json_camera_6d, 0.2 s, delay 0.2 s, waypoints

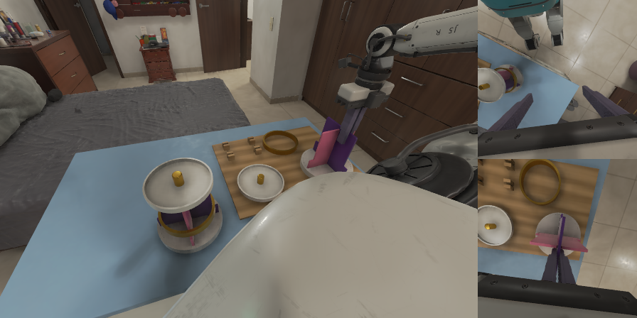R 320 -63 589, 0 74 67, 95 -22 24, 5. L -340 91 175, 0 74 67, -61 53 -59, 128. Base. Head -52 42. Camera 501, 0 -74 -67
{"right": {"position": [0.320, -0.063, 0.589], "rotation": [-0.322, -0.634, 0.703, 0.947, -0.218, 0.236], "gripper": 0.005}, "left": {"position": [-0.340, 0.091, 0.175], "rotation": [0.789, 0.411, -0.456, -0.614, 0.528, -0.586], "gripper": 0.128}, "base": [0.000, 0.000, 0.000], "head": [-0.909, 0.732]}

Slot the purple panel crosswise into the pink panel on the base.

{"right": {"position": [0.320, -0.052, 0.599], "rotation": [-0.326, -0.629, 0.706, 0.946, -0.220, 0.240], "gripper": 0.000}, "left": {"position": [-0.340, 0.091, 0.175], "rotation": [0.789, 0.411, -0.456, -0.614, 0.528, -0.587], "gripper": 0.128}, "base": [0.000, 0.000, 0.001], "head": [-0.893, 0.734]}
